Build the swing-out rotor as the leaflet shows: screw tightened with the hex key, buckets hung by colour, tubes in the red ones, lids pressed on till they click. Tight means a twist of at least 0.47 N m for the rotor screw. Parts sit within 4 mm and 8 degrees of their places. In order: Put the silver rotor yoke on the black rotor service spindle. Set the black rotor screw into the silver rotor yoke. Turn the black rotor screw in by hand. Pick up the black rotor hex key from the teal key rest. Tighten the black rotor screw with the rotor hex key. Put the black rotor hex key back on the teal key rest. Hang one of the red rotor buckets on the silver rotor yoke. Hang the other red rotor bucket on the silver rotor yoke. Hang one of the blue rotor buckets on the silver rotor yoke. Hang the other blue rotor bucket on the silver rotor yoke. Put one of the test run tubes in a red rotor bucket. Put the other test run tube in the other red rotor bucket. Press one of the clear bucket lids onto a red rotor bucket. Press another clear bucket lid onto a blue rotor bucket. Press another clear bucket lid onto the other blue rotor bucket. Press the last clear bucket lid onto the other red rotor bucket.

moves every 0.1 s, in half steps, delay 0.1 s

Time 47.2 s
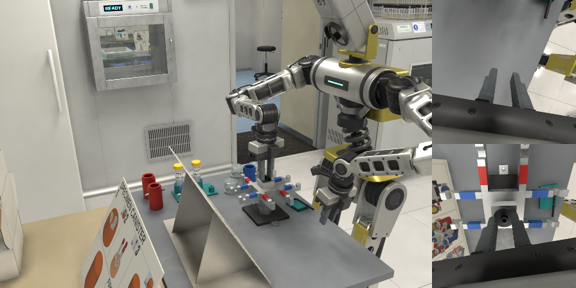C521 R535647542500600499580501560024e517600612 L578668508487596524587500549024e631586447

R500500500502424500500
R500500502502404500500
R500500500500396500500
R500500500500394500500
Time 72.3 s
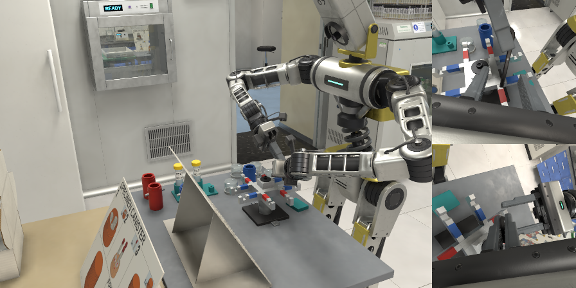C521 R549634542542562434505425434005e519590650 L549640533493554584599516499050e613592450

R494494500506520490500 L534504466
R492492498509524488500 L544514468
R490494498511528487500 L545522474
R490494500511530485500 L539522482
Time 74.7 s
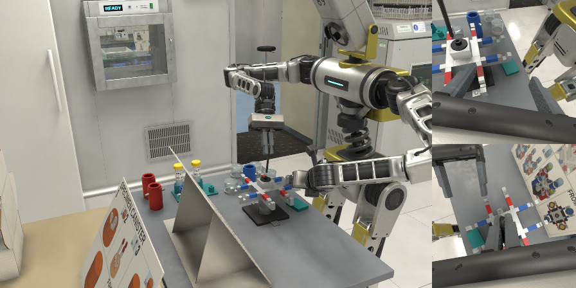C521 R537626542500581441401491487005e515582643 L562645524493554584599516499090e626590448

R494502502509522488500
R496510500506516490500
R498518500504510494500
R498520502
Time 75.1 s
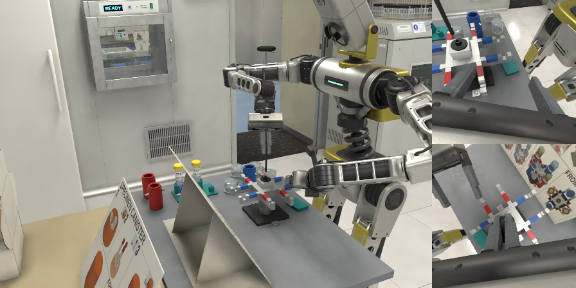C521 R535627542498584446400499502005e515583640 L562645524493554584599516499090e626590448

R498514502
R500508500
hold
hold
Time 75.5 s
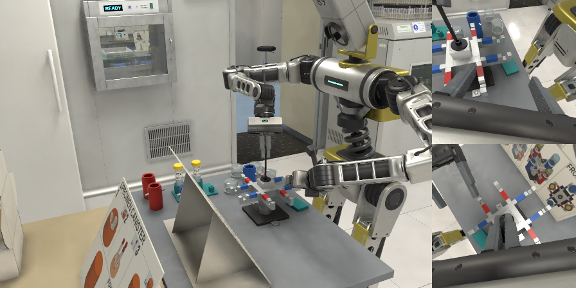C521 R535630542498585447400499503005e515584640 L562645524493554584599516499090e626590448

R500500500
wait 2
R500500502
R500502502
R502506502
R500508502
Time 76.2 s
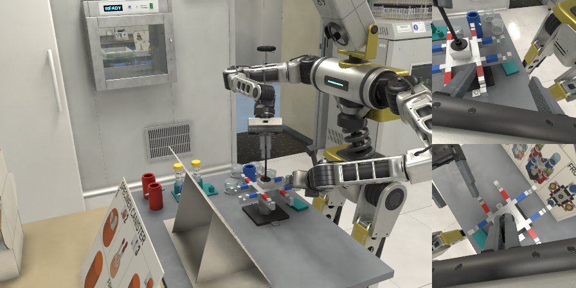C521 R535630543498585447400500503005e515584641 L562645524493554584599516499090e626590448

R500510500
R500510500
R500500500
hold
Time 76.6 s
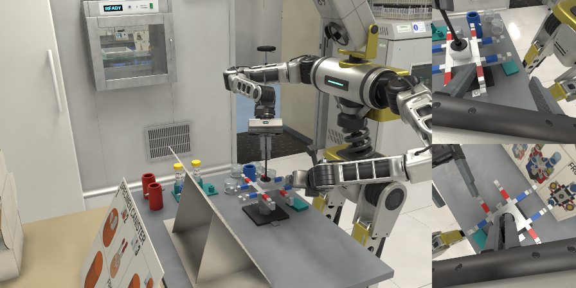C521 R535631543498584447400499503005e515585641 L562645524493554584599516499090e626590448

hold
hold
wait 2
R500500498500504500500
R500502498500510500500
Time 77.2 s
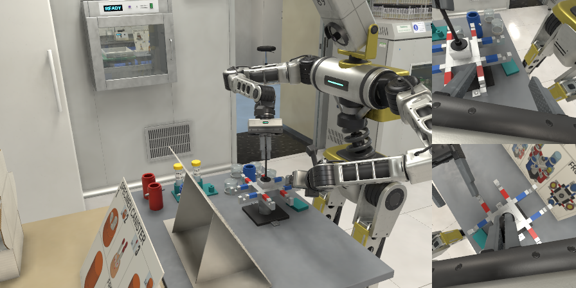C521 R535631543498585447400499503005e515585640 L562645524493554584599516499090e626590448

R500504500500516500500
R500504500498520498500
R498504500498520498500
R500502498500520500500
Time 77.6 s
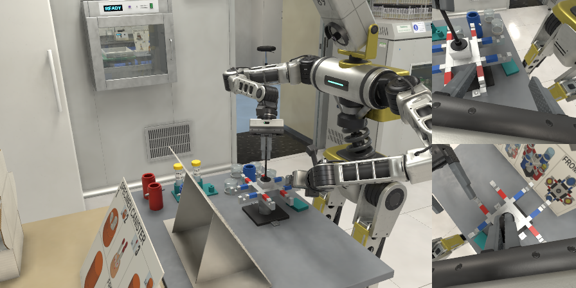C521 R535631543492585447401500516005e515586639 L562645524493554584599516499090e626590448

R502502498500520500500
R502502498500520500500
R502504498500520500500
R500500500500494500500
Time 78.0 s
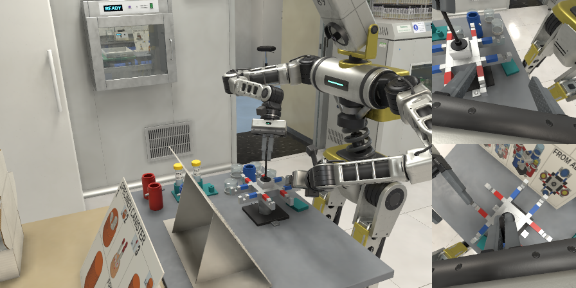C521 R536631543484585450404500530006e514587635 L562645524493554584599516499090e626590448

R498500500500486500500
hold
R500500500
hold
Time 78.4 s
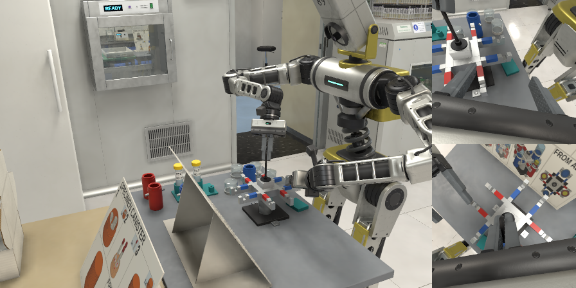C521 R535631543487585449403500525006e514587637 L562645524493554584599516499090e626590448

R500500500500504500500
R500500500500512500500
R500500500498516500500
R500500500498518500500
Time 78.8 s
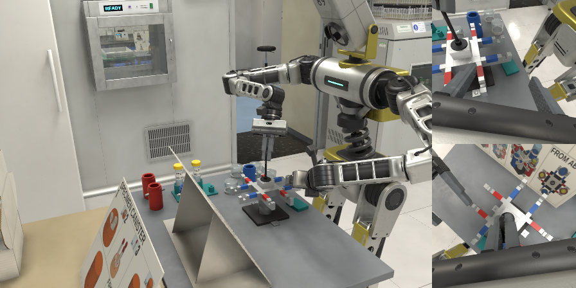C521 R536631543484585450405500531006e514588636 L562645524493554584599516499090e626590448

R500500500500522500500
R500500500500522500500
R500500500500518502500
hold
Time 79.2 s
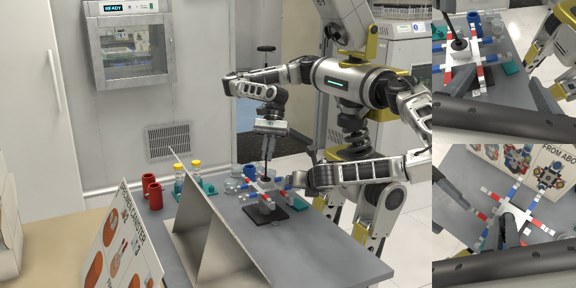C521 R536631543478585452409501542007e514589633 L562645524493554584599516499090e626590448

hold
R500500500500512502500
R500500500500516502500
R500500500500518502500
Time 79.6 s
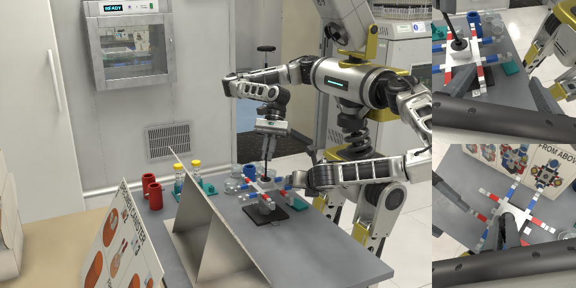C521 R536631543476585453411501546007e514589632 L562645524493554584599516499090e626590448

R500500500500518502500
R500500498500514502500
hold
hold
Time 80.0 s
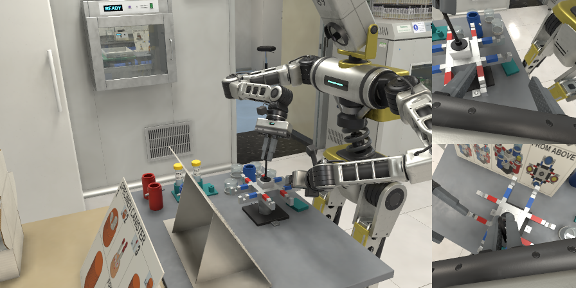C521 R535631543473585455415501552009e514590630 L562645524493554584599516499090e626590448

R500500500500492502500 L490492504500498500460
R500500500500478502500e499484522 L475484511500498502460
R500500500500474502500 L459474518500496504460
R498500500502476502500 L447470521502496504489
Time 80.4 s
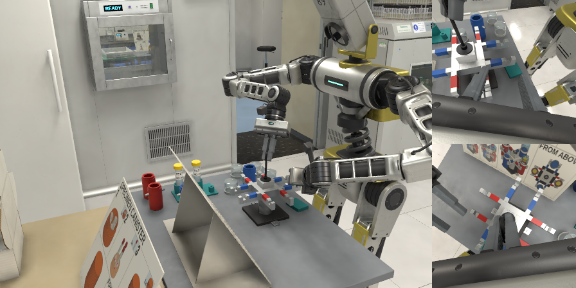C521 R536631543479585451408500539006e514588634 L557641526490554584599517500042e623590448

R500500500502486500500 L453474518502496502500
L469482513500496502500
R500496502 L486490507
R500490502
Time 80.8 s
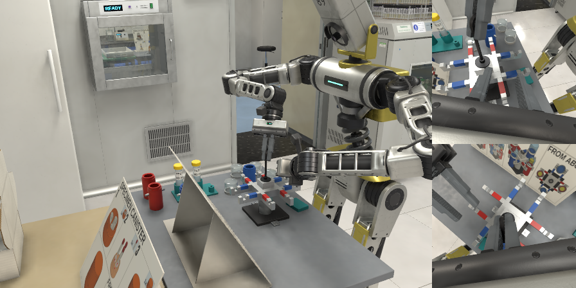C521 R535631543482585450406500533006e514587635 L549637530488553584598519503041e617590449

R500484500500498500500
R502480500500496502500
R502482500498490506500
R502488498496482508500
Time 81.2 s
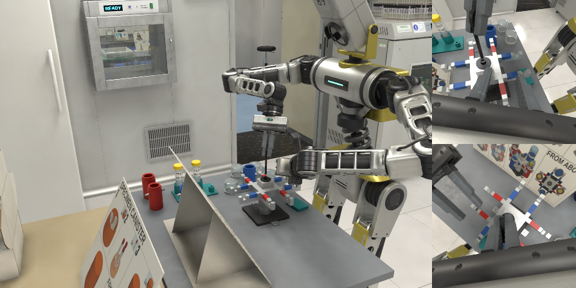C521 R536627543482584449405498530005e514585636 L549637530487553584598519503041e617590449

R504496496493476512500
R506502498493472514500
R506504498491468516500
R506502498491468516500
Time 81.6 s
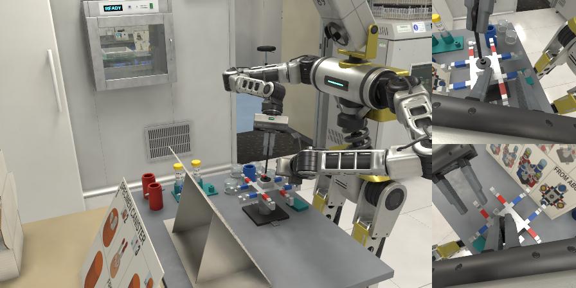C521 R537627542486580441401489509005e515585640 L549637530487553584598519503041e617590449

R508504498491468516500
R508504498493468516500
R508504498493468516500
R506504498491468516500e505490522
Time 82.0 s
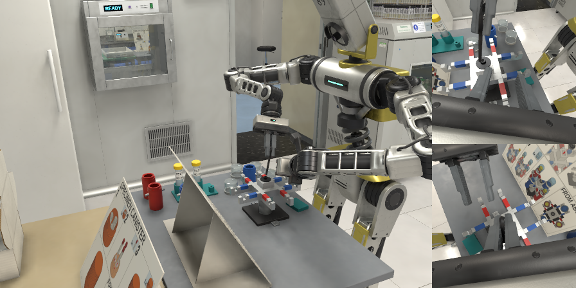C521 R539628542492575434404477486005e516586645 L549637530487553584598519503041e617590449

R508504498491468516500
R508502498491468516500
R508504498493468516500
R506504498493470516500
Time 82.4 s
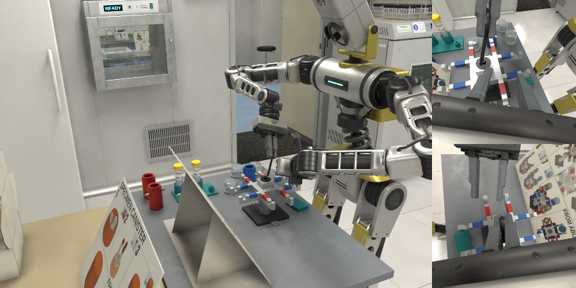C521 R540629541500570429414464465005e517584649 L549637530487553584598519503041e617590449

R508504498491468516500
R510504500491468516500
R508504500493468516500
R508504500493468516500
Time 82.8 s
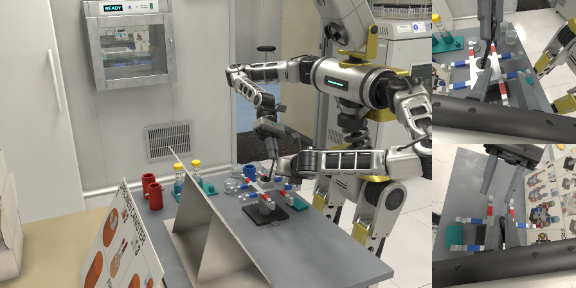C521 R542630541510566426430452448005e518582651 L549637530487553584598519503041e617590449

R508504500491468516500
R508504500491468516500e498478498
R510504500493468516500e494470492
R510506500493468518500
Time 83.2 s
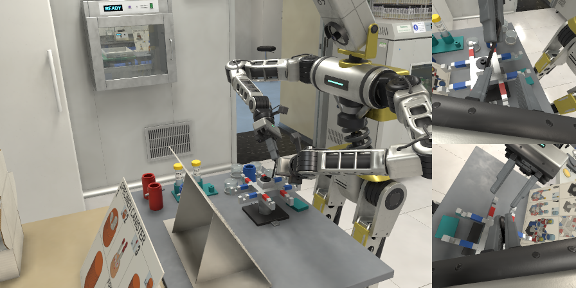C521 R544631541520563425451441436005e517577650 L549637530487553584598519503041e617590449

R508506500491468518500
R508504502491468516500
R510506502493468516500
R510504500493468518500
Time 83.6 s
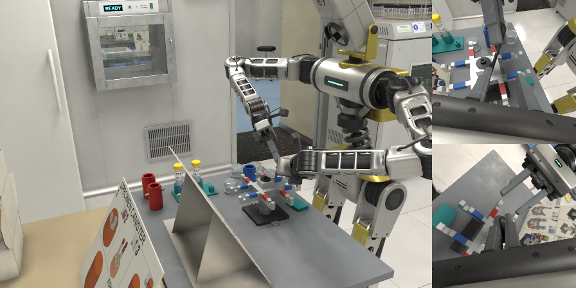C521 R546632542530562428475432431005e517576649 L549637530487553584598519503041e617590449

R508504500491466518500
R510506502491466516500
R508506502491470514500
R508504502493474514500
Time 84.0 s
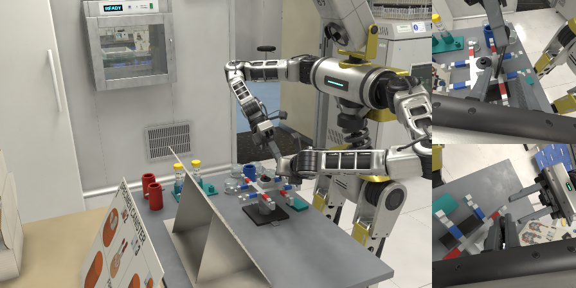C521 R548633542540562432500426432005e517581648 L549637530487553584598519503041e617590449

R504504502495480512500
R502502500498488508500
hold
R500500500500498500500
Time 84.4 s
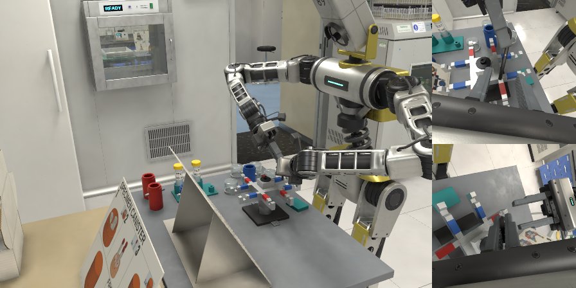C521 R549634542543563435512425435005e516582647 L549637530487553584598519503041e617590449

hold
hold
L496504506
L493508512
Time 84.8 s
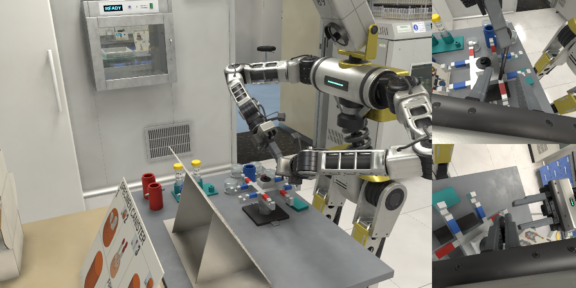C521 R549634542543563436512425435005e516582647 L549637530487553584598519503041e616591449

L493514520500498500500
L493518524
L495514522
L495510516
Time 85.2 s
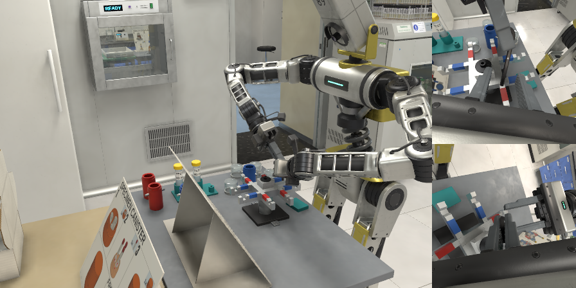C521 R549634542543563436512425435005e516582647 L547641535487553584598519504041e613593450

hold
hold
L502500500500500500460
hold
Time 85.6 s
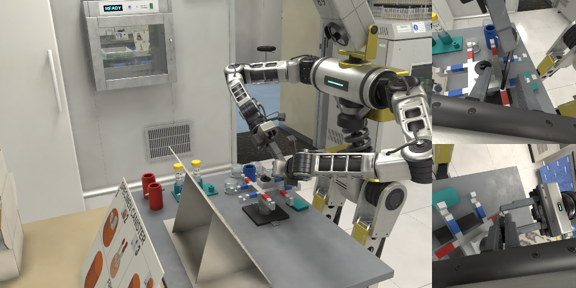C521 R549634542543563436512425435005e516582647 L547641536487553584598519504036e612593450

hold
hold
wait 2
R500500500500500500521
hold
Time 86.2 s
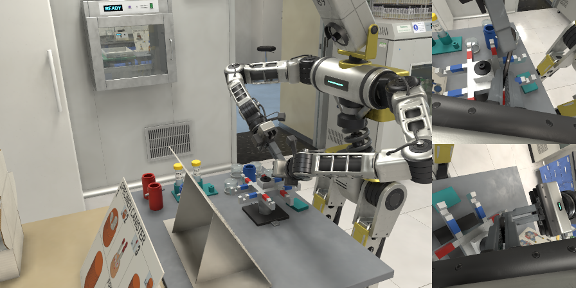C521 R549634542543563436512425435007e516582647 L547641536487553584598519504006e612593450

hold
hold
R498498504
R496492510
R487482519
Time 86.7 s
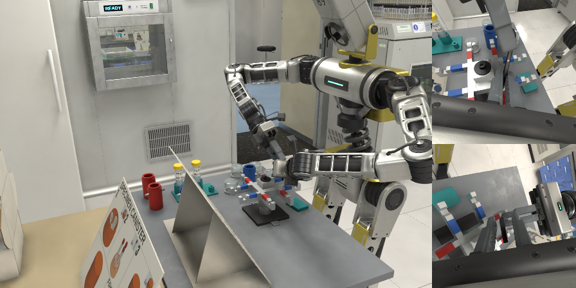C521 R548633543543563436512425435026e517582648 L547641536487553584598519504006e612593450

R479470529
R472466533500504500540 L506498502
R466468530500508496540 L516496505496498500500
R461476524500514492536 L534490510492494498500
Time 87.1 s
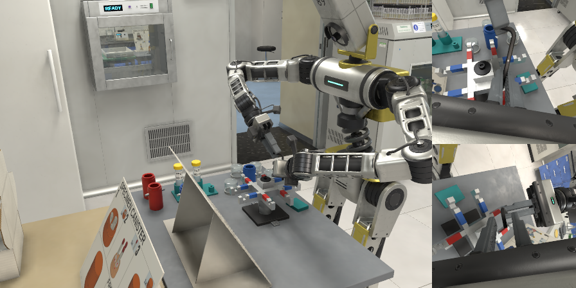C521 R543627549542563435510425434050e521580657 L548641536487554583598519504006e613592450

R455486512501522488500e513490525 L555482515490490494500
R452494504501528486500 L573478520488488491500
R448496499501532486500 L583476524484488491500
R448498499503532484500 L567484519482488491500e522462491
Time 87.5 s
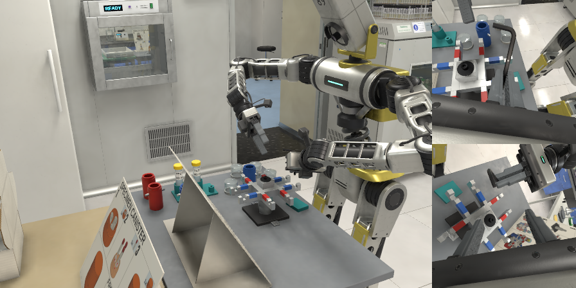C521 R533624552535560428491425434070e523579662 L562637539483561577598515510006e622585447

R446500499503532484500 L532500506484486491500
R444500497501534484500 L502516500485486489500
R446500497501534484500 L488524505483488489500
R448500499503532484500 L487526519484488491500
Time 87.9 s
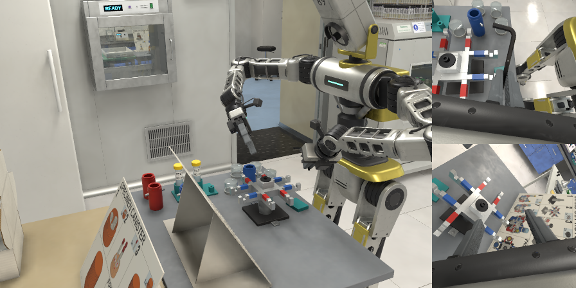C521 R521624551523557421466429439070e524578664 L568638541480572566598510518006e617582447

R446500499503532486500 L494528538488490493500
R446500499501532486500 L502530550490492496500
R446500501501534484500 L501530554492492496500
R448500501503534484500 L508530550492492496500
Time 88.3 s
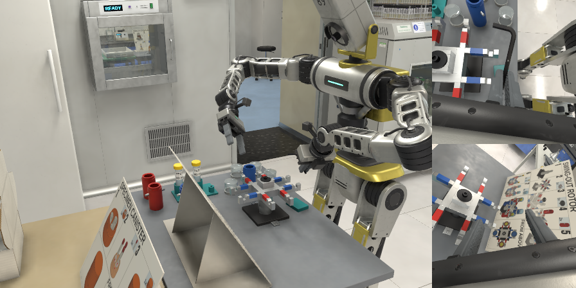C521 R509624551510556418443435449070e524577664 L567644550479579558597508524006e602589453

R446498499503532486500e492480492 L516534541492492498500
R448500499501532486500e494478492 L524536535492492498500
R448500501501532484500e494474490 L526536533492492496500
R448500503503532484500e493474486 L525542511490492494500
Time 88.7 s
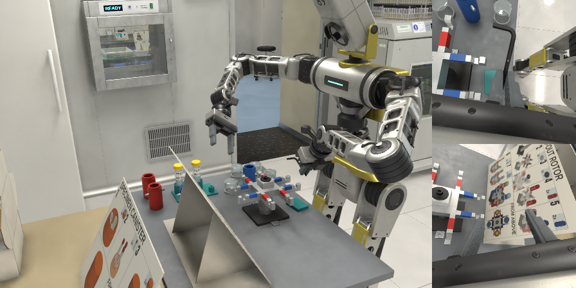C521 R498624552496556417425444465070e523572662 L571652559478583552595507529006e593601461

R446500503503532484500 L526550469486488491500
R448500501503534484500 L523548445484486491500
R448500501503534484500 L519538443482486491500e529494483
R446500501501532486500 L514530451482486491500e514492491
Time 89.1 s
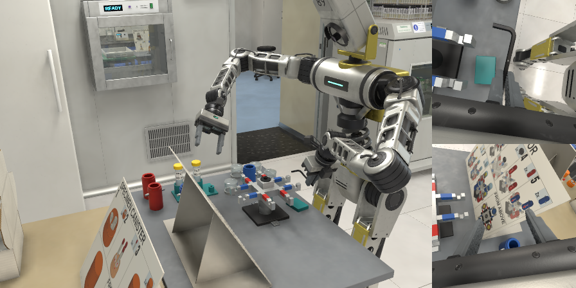C521 R486624552483559421412454485070e521566658 L576662552479589541592504538006e599604459

R446502503501532486500 L512522461482486491500
R448502505503534484500e491478472 L503526472482488491500
R448502503503534484500e491494478 L489536483486490493500
R448508503501534484500e491508482 L478542491490492496500
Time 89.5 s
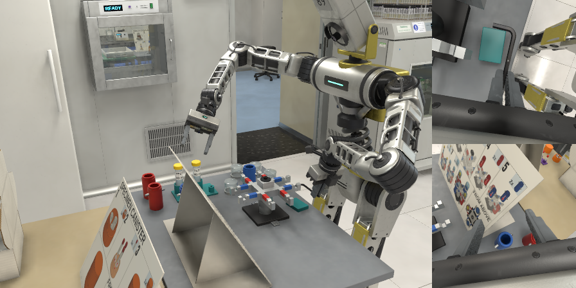C521 R474624553471563428407465507070e519562652 L577669545481595527589504546006e598605460

R450514504501532484500e489512477 L480538497494494496500
R454520506503532484500e489510475 L488530501
R456524504503534484500 L494524504
R458528504501534484500 L498518504
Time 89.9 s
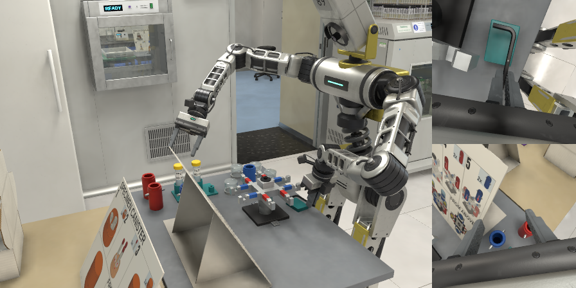C521 R463628554462568437408477531070e517564646 L573676544483596522587504549006e596608463

R458528506501532484500 L498510504
R458528506503532484500 L498504502
R458528504503534486500
R458528504503534486500 L500500500500500500520
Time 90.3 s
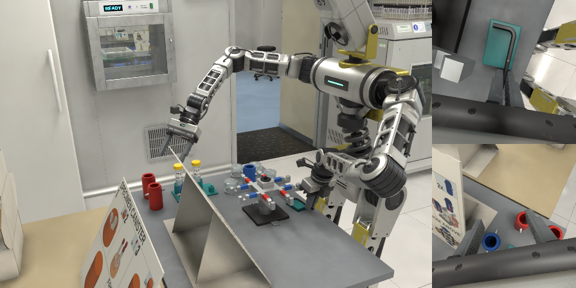C521 R454634555456574448416487553070e514566638 L573679545483596523587504549006e596609464

R458528506501532484500
R458526506501532484500
R460528506503532484500
R466530504503528486500
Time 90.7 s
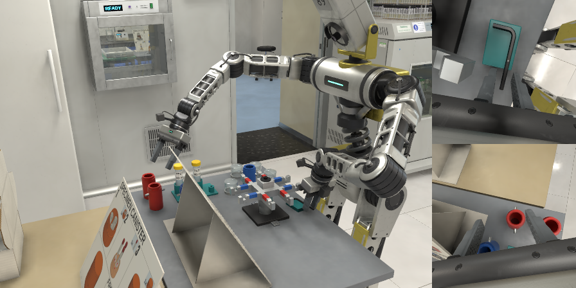C521 R444640557454580461431496572070e512570628 L573679545483596523587504549026e596609464

R470528503502524490500
R478524503500518494500
R488520501500510496500
R496512502
